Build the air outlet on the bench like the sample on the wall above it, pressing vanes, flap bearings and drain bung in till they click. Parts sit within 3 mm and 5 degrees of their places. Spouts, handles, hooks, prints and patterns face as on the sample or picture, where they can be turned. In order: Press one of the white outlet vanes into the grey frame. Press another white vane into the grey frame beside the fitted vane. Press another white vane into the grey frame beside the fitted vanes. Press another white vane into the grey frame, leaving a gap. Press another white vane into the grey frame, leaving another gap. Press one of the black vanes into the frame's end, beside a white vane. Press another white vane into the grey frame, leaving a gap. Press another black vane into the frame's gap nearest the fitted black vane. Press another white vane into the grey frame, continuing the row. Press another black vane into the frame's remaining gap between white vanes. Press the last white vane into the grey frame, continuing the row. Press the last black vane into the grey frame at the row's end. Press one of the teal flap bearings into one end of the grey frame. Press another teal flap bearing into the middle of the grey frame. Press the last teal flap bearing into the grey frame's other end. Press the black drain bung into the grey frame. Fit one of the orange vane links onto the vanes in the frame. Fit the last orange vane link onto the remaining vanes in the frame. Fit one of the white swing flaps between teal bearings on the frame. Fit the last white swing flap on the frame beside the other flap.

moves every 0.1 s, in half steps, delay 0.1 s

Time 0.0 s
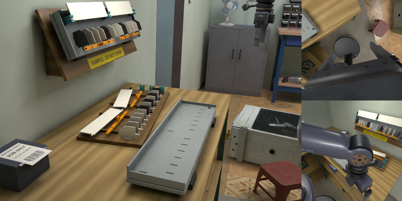C520 R615543560500600501552500585110e646454488

hold
B504497504
B515491515
B528483528
R497502505 B540477539
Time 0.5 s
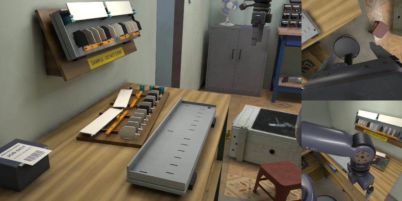C520 R610543562500600501550499587110e644454490

B545474544
B546474545
R500500500 B540477540
B530483531
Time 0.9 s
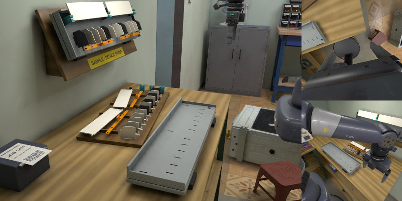C520 R582543575500600500536500593110e626454509

B516491517
hold
hold
hold
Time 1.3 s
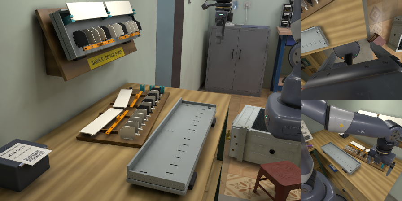C520 R577543576500600500534500594110e622454511

hold
hold
hold
hold
R485506481500500500460
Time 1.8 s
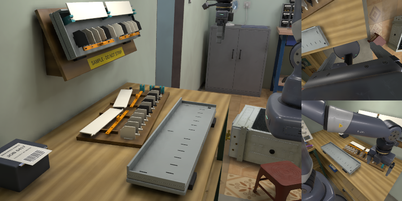C520 R577543576500600500534500594110e622454511

R466516462500500500460
R447522443500498500460
R433528429500498500460
R424532418500496500460
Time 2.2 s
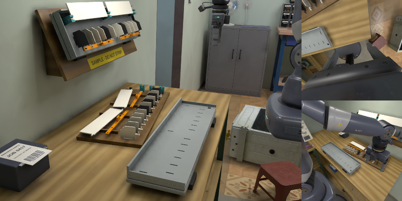C520 R568547567500600500533499594082e619454509

R420536414500496500460
R418536414500498502460
R418536412498498502463
R418534412498496500500
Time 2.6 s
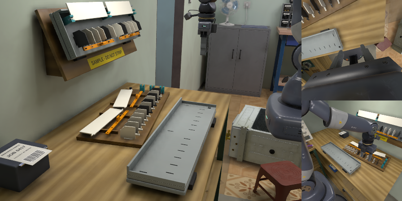C520 R552554550500600501531499595051e613456508

R418536414500496500500
R418536414500496502500
R418536412
R416534414498496502500
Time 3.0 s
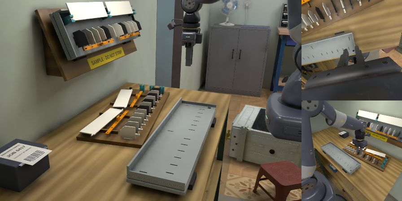C520 R532563529500600501528499596023e598460504

R416536412
R416536412500496500500
R418534414
R418536414498496502500
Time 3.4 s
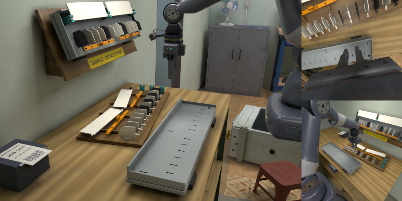C520 R514571509501600501526499597023e582469498

R416536412
R418536414500498502500
R418540414500496502500
R428544424
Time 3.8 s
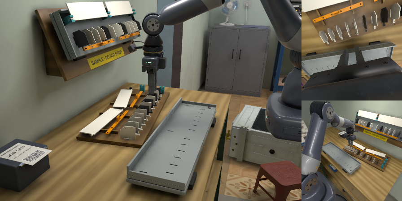C520 R498578492501600501524499597023e571478492

R439548435
R458550458
R477544479
R492526492
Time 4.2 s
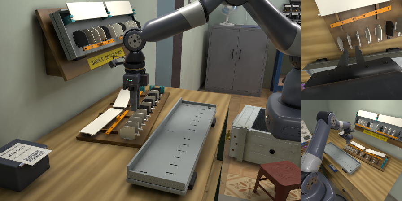C520 R484590478500600501523499597023e558495484

hold
hold
hold
hold
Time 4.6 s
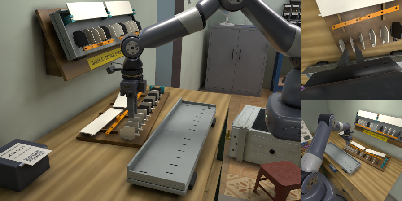C520 R483592477500600500523500597023e558495484

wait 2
R504496504
hold
R504496502
hold
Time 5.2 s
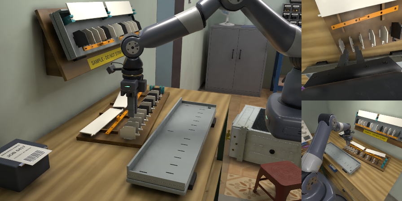C520 R483592477500600500523500597023e558495484

hold
R500518502
R496538504
R498550504
R502550502
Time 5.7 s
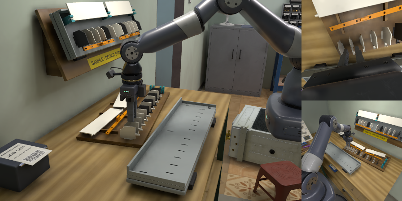C520 R482599478500600500523500597023e556499484

R502546500
R502534500
R502518500
hold
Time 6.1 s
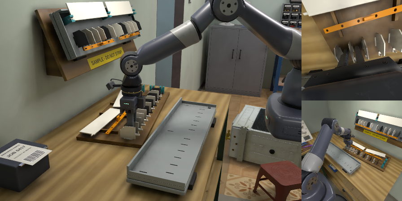C520 R482607478500600500523500597023e554503484

hold
R504498502500500500477
hold
hold
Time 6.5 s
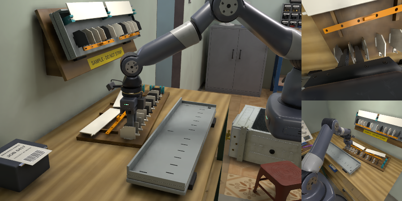C520 R482607478500600500523500597016e554503484

R502496500
hold
hold
hold
hold
